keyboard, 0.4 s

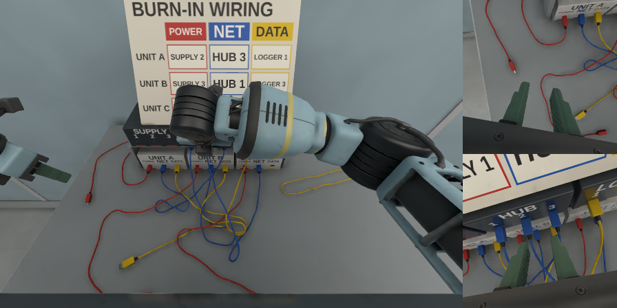R -52 365 361, 3 85 52, 100 0 -6, 30. L -383 344 250, 10 95 30, 94 1 -34, 30. Base. Head 0 48. Camera 547, 0 74 67, 100 0 0

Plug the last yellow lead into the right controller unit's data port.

R> d62 s57 e9
